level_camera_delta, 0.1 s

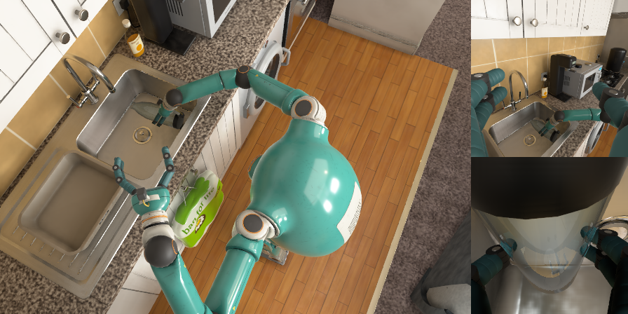R -402 1520 839, -44 88 16, -36 -1 -93, 73, tips 0 -47 145, 12 43 147, -12 44 147. L -264 859 351, -27 0 96, 96 0 27, 99, tips 0 59 146, 12 -58 146, -12 -58 147. Camera 2315, -4 93 38, 100 4 0

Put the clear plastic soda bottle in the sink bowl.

R500504500500500500485t500521497i500482498m500481498 L500500500500500500501t500500500i500500500m500500500
